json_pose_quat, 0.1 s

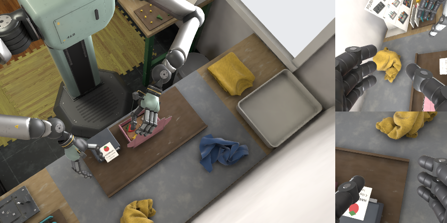R 559 -248 211, 69 19 -70, 26 -96 0, 70, tips 0 -44 145, 23 43 147, 0 43 146, -23 43 147. L 565 -35 331, 47 -80 -37, -77 -17 -61, 38, tips 0 29 145, 23 -27 147, 0 -27 147, -23 -27 146. Base. Camera 837 -249 1484, -21 29 -93, 60 79 11
{"right": {"position": [0.559, -0.248, 0.211], "rotation": [0.051, -0.913, -0.122, -0.386], "gripper": 0.070, "thumb": [0.000, -0.044, 0.145], "index": [0.023, 0.043, 0.147], "middle": [0.000, 0.043, 0.146], "ring": [-0.023, 0.043, 0.147]}, "left": {"position": [0.565, -0.035, 0.331], "rotation": [0.091, 0.528, -0.637, 0.554], "gripper": 0.038, "thumb": [0.000, 0.029, 0.145], "index": [0.023, -0.027, 0.147], "middle": [0.000, -0.027, 0.147], "ring": [-0.023, -0.027, 0.146]}, "base": [0.000, 0.000, 0.000]}

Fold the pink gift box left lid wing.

{"right": {"position": [0.559, -0.248, 0.212], "thumb": [0.000, -0.045, 0.145]}, "left": {"position": [0.564, -0.002, 0.309], "rotation": [0.107, 0.527, -0.678, 0.501]}}
